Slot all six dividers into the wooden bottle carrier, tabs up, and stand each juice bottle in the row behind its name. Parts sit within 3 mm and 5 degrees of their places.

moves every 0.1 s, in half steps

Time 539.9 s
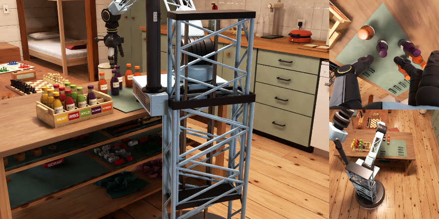C519 R426609791500600507507493600055t500460676i530622659m500538678r470625657e501482720

hold
hold
hold
R500514500t500501500i500502498m500498500
R499528499t500505500m500495500
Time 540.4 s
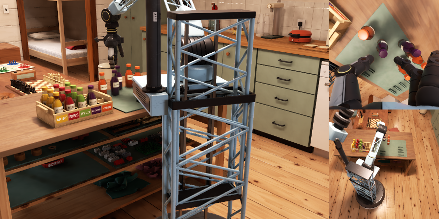C519 R426610791500600507507493600055t500460676i530622659m500538678r470625657e501482721

R499542499t500508500m500491500
R499542499t500511500i500503497m500489500
R501536499t500512500m500488500
R500526500t500512500m500490500
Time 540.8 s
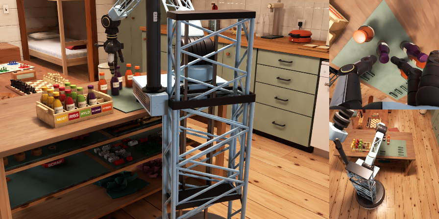C519 R425619791500600507507493600035t500469676i530621660m500527678r470625657e499486723

Rt500505500m500495500
Rt500505500m500499500
Rt500502499m500493498
Rt500509497i500500499m500483494r500497503
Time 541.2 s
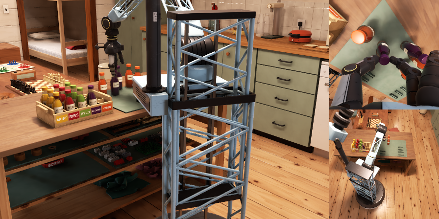C519 R425620791500600507507493600026t500475676i530621660m500524679r470625657e499486723

Rt500515494i500496503m500473489r500492506
Rt500514495i500493505m500476490r500492507
Rt500514495i500494504m500478491r500489508
Ri500496503m500479492r500493505
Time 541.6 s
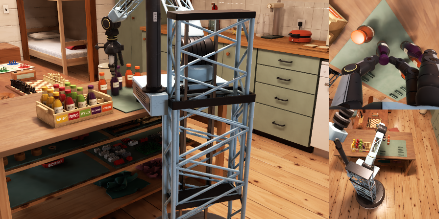C519 R425620791500600507507493600023t500475675i530610669m500521678r470615666e499486723

Rt500513496m500480492
R501496499i500501499r500493505
R501482499t500512496m500481493
R500462497r500496502e512486492
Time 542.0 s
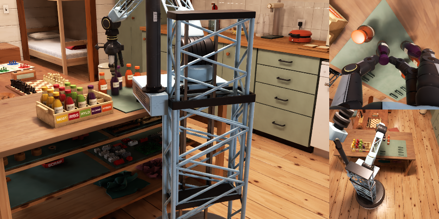C519 R426619791500600507507493600023t500475676i530606672m500521678r470607671e499486723

R497430494r500501499
R496404487
R492386480m500482493r500498501
R491382476t500511496i500505497
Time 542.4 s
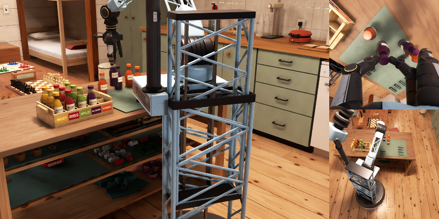C519 R424602788500600508507492599023t500475676i530603673m500521678r470607671e502478717

R488382470e515456458
R485388461r500496502
R477412439
R465442414
